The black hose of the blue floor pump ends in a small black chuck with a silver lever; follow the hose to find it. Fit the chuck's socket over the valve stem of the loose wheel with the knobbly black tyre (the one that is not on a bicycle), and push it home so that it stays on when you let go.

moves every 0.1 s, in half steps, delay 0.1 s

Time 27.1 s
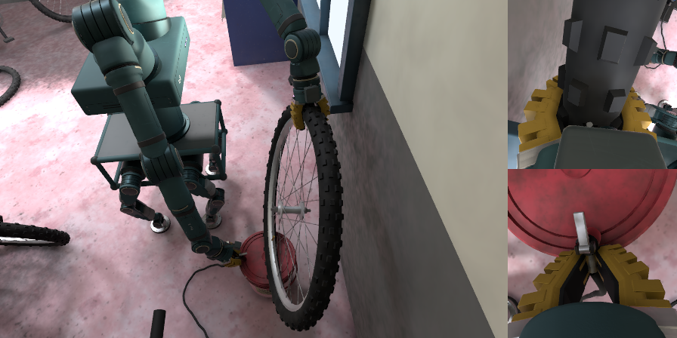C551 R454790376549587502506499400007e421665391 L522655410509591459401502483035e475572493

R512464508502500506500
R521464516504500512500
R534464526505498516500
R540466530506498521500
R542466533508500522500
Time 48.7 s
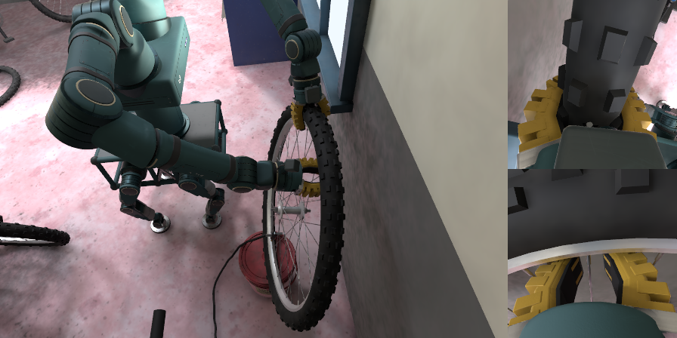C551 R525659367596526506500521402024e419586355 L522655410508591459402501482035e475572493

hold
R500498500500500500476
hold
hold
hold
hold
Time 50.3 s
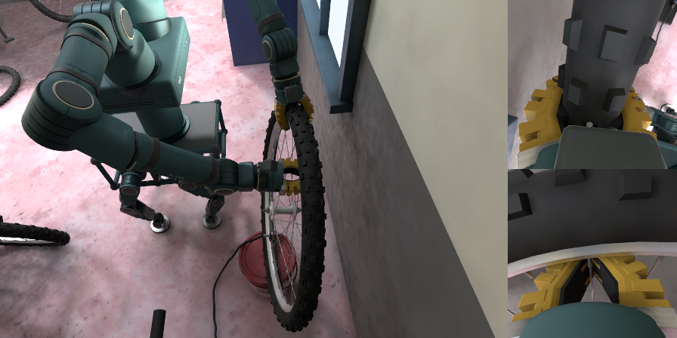C551 R513655366598517506502522402000e411584353 L510652410517589458402510482036e469561490

R427486495502500483500 L422488496505502483500
R428488494502500483500 L427490495505502483500
R434488495500500484500 L432490496504502486500
R449482498501500489500 L446484497504502489500
R465476498501498492500 L462476500504500492500
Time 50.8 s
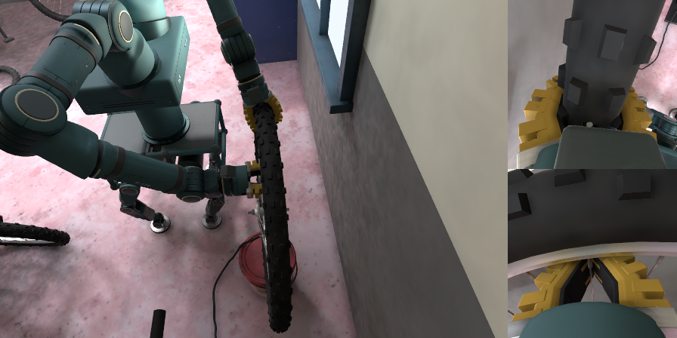C551 R495653365600503505504522403000e395585353 L491650409528587459404523482036e450545477

R486468501499498493500 L483468504503500495500
R502466506 L499466508502500496500
R520470512497500497500 L517472515500502497500
R531478519499500496500 L529482520500502497500
R540486524499500496500 L539490525501502494500
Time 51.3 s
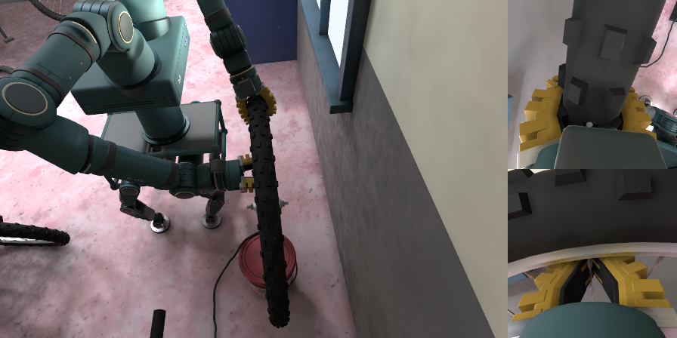C551 R494647366600499505505523403000e392582353 L490644410532586460405527483036e442539476

R548492528499502496500e529528497 L545494530501502494500
R551492531498502494500 L548496533501502494500
R548494530498500494500 L548496533502502493500
R547492529498500494500 L547494532502502493500
R548496530499502496500 L548496530502502493500
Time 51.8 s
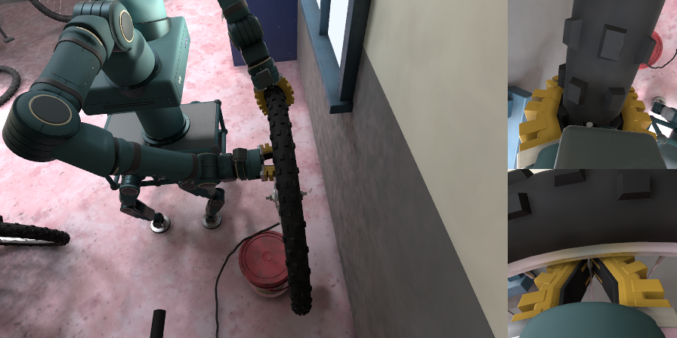C551 R506646374600494505506523403000e400588352 L503643417535584459406531484036e449540482

R550496529499502496500 L549498532
R547498529499500496500 L547500532502502493500
R543504527499500496500 L542508530502502493500
R536516522497500497500 L536520525502502493500
R527536517497500497500 L525540518
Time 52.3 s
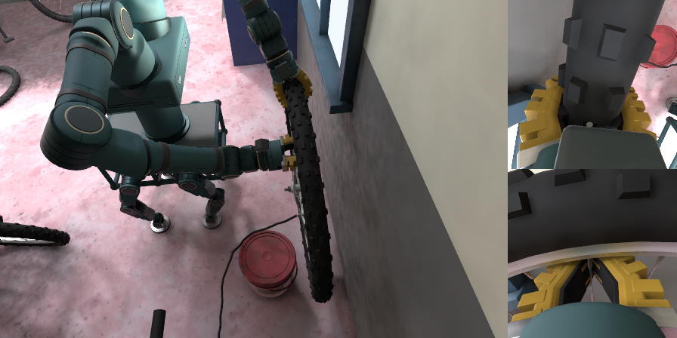C551 R518648381599490503505523403000e410596353 L515645424538583459407534485036e457543488

R516556510 L516556513
R507574505e514566511 L506574508
R501584502500500500500e511568514 L501584504
R498586501e511566517 L497588503503500497500
R498586501e514564520 L497586503
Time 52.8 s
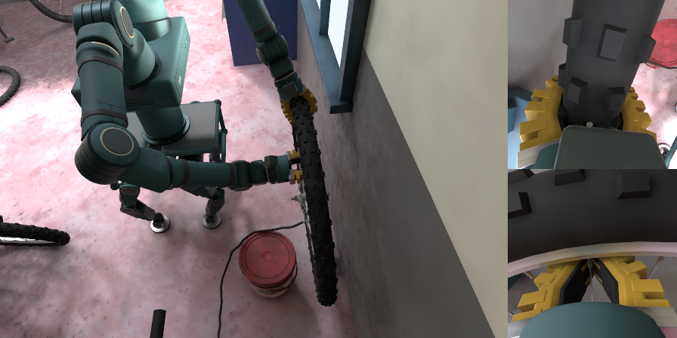C551 R522664383599489503506523403000e416612356 L519661426538583459408535485036e462555483

R500588500e515566524 L497588503
R500586500 L496586501
R497580500 L494582502
R496576501 L494576502
R494564499 L491566502
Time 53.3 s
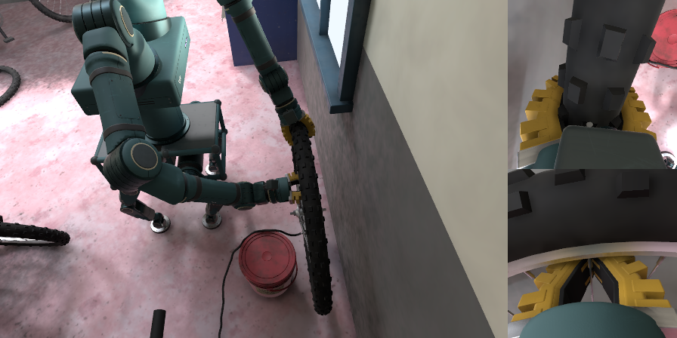C551 R521688383599488503506523403000e421629363 L518685426538583459408535485036e463573475

R493554501 L491556502
R492544499 L490546500
R494534499 L491536502
R497524500 L494526502
R497516500 L496516501
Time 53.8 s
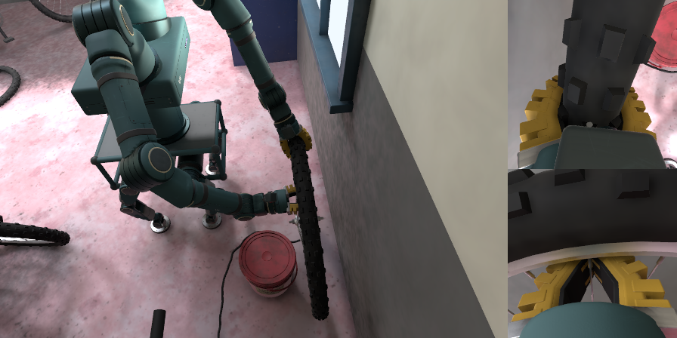C551 R519704383599489504506523403000e424639369 L517701426539583459408536485036e462587471

R500508500 L498510501
R500506500 L498508501
hold
hold
hold
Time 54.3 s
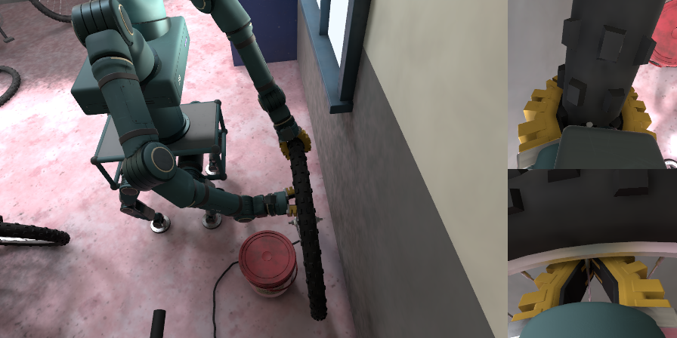C551 R519706383599489503506522403000e425641370 L516702426538583459408536486036e463589471

R500502500
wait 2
L502510499500498497538
R500498500
R500496500
R502496499 L500508500
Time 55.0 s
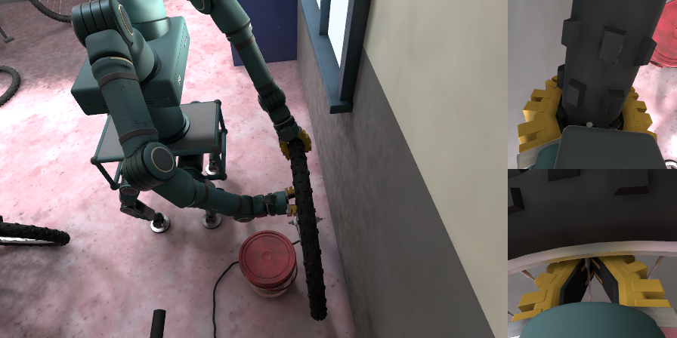C551 R519706383599489503506522403000e425641370 L516703426539583459408536485048e462589471

R500494500
hold
R502492499 L500498500
L500492500
R502494499 L500488500
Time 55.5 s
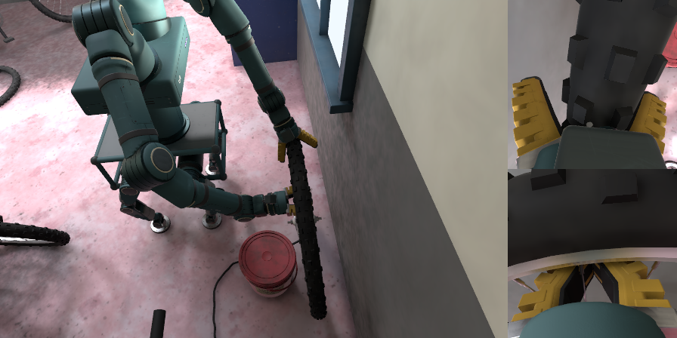C551 R519705383599489503506523403000e424641370 L516703426540582460408537485081e461590470

R500496497 L498486501
L497482503
R499498498 L492474506
R504498499497500503500 L487460513
R513498500497500505500 L479446522
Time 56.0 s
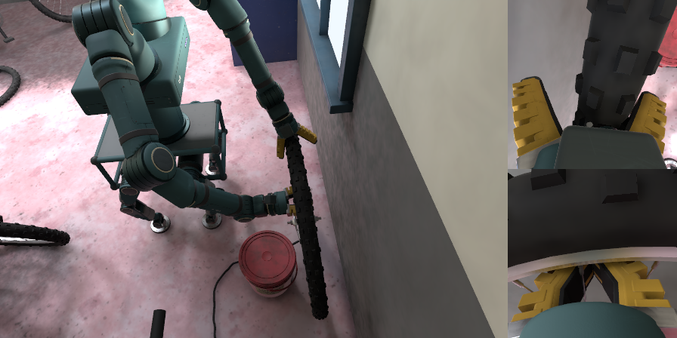C551 R519705383599488503506523403000e424641370 L515698427540582460408537485081e461585469

R530498502498500507500 L472436528
R542496501498500510500 L466432538
R554498503497500513500 L463432543
R558498502496500514500 L461438550
R559500503497500515500 L459442554
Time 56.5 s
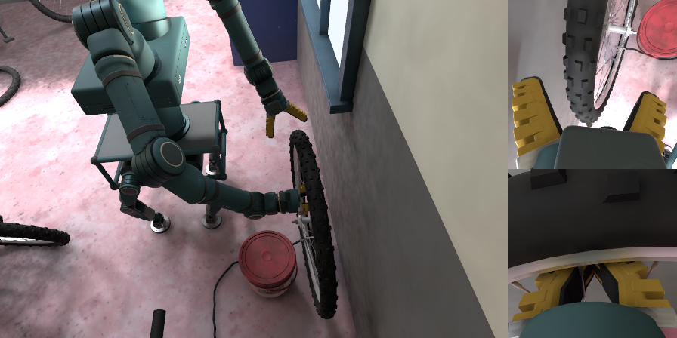C551 R530705383600496504504523403000e430640371 L507681437540582459408537485081e456566470

R558500502499500514500 L459444557
R548500502499502511500 L464450548
R534500501496502508500 L475462533
R518498500497500505500 L485478520
L495492509
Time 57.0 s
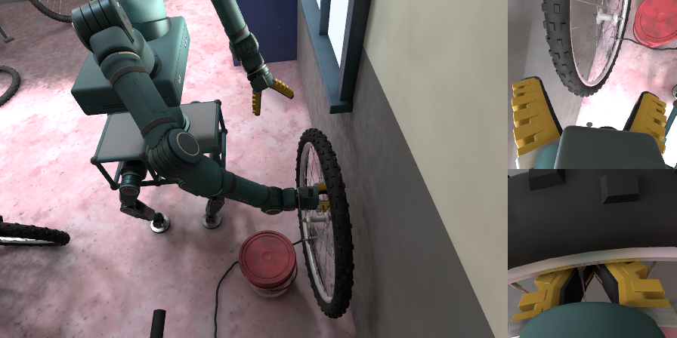C551 R542706384600505503502523403000e440638375 L499669448540582459408537485081e451550474

L498498501
hold
R502496499
hold
hold
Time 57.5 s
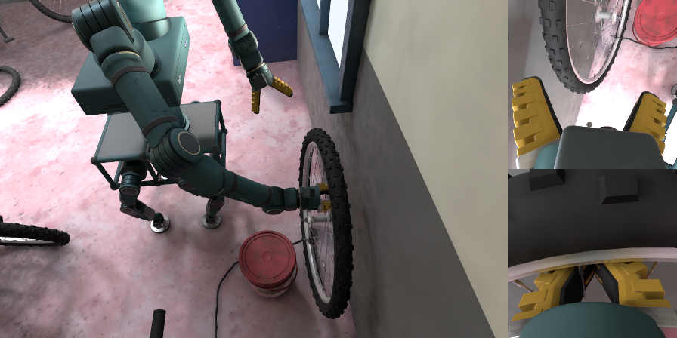C551 R542706383600505503502523403000e441638376 L499668449540582459408537485081e450549475

hold
R500500500
R503502500497500503500
R510506502
R517508502498500504500
R521508504498500507500
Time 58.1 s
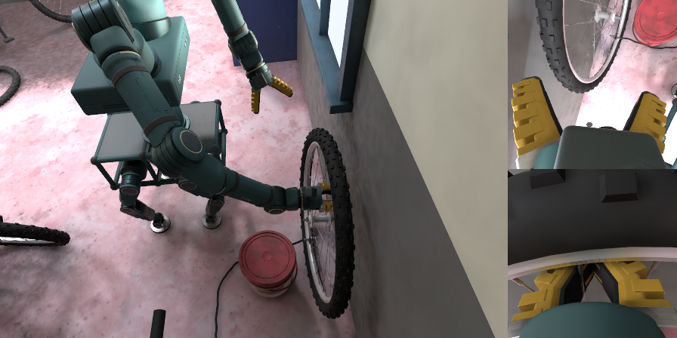C551 R544706384600506503502523403000e442638376 L498668449540582459408537485081e450549475

R523508502499500508500
R527506501501500507500
R527506501501500507500
R521504501499500506500
R514502499498500504510
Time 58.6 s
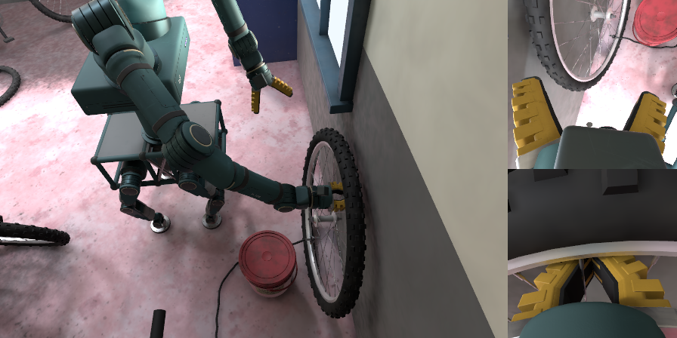C551 R551708384599512503500522403000e447638380 L499668449540582459408537485081e450549475

R507502499500500503508
hold
hold
hold
hold
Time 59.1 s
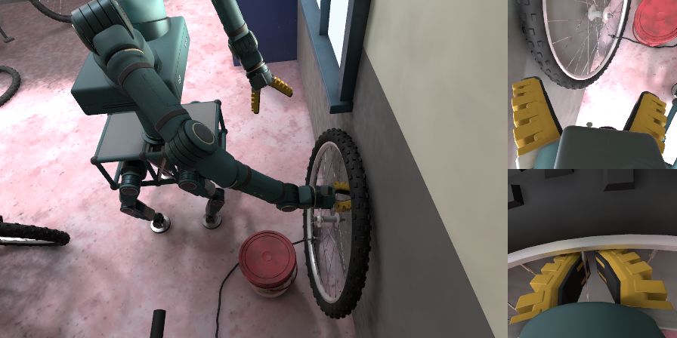C551 R552708384599514503500522402008e449638381 L498668449540582459408537485081e450549475

hold
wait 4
R496498501
R487498500
R482498500
R479498499
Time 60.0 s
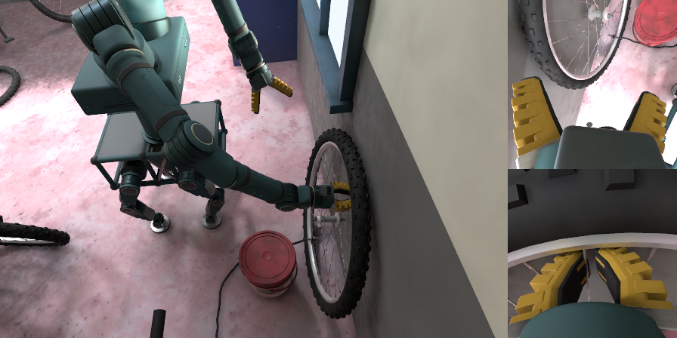C551 R551708384599514503500522402008e448637380 L499668449540582459408537485081e450549475

R475496497
R472496497
R480498498
hold
hold
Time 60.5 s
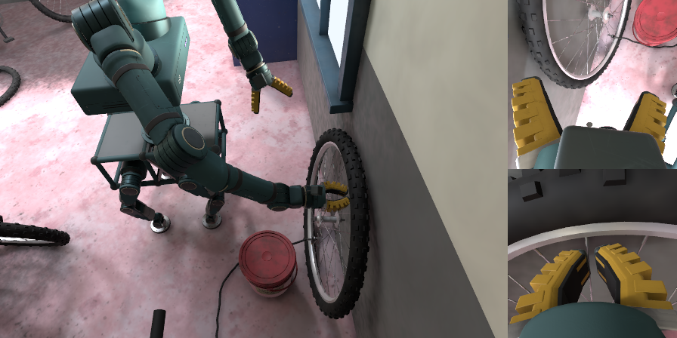C551 R545707384599514503500522402008e443635376 L498668449540582459408537485081e450549475

hold
hold
R498500501500500500504
R487500500e485502491
R470498498500500500511e472500482
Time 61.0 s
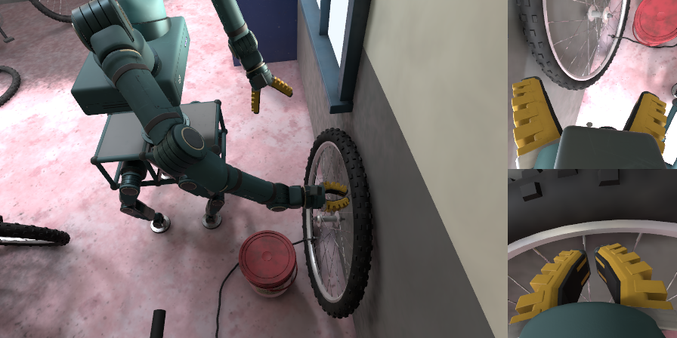C551 R545707384599514503500522402008e443635376 L499668449540582459408537485081e450549475

R445498496
R427498495
R417500496
R419498496
R436498498
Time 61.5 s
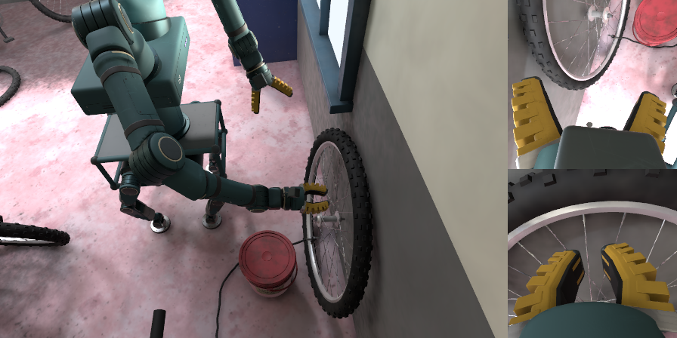C551 R528707383599514503499522402021e432633368 L499668449540582459408537485081e450549475

R460498499
R483500501
hold
hold
R500500500
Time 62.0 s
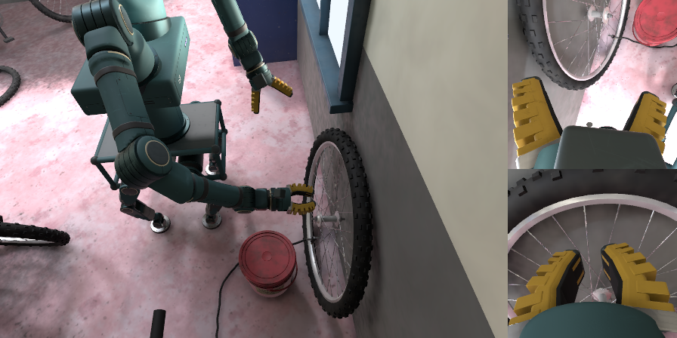C551 R521706383599514503500522402021e426631365 L498668449540582459408537485081e450549475

hold
hold
hold
hold
hold
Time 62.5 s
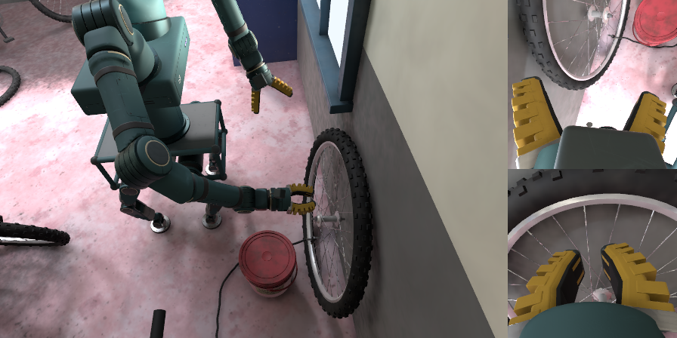C551 R521706383599514503500522402021e426631365 L499668449540582459408537485081e450549475

hold
hold
hold
hold
hold
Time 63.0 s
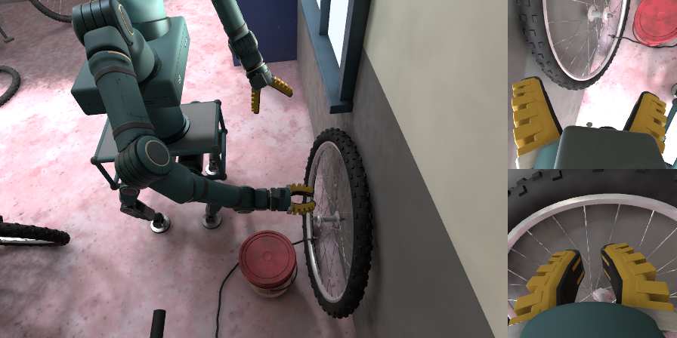C551 R521706383599514503500522402021e426631365 L499668449540582459408537485081e450549475

done
